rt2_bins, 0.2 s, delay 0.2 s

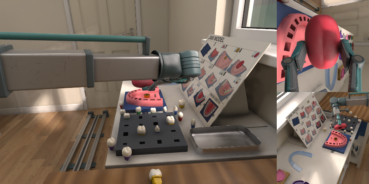R 454 -596 125, 76 52 -40, 44 5 90, 55. Base. Camera -227 -573 338, 93 1 -36, -1 -100 -6

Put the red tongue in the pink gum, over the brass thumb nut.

0 133 127 125 76 127 161 134 128 128 128
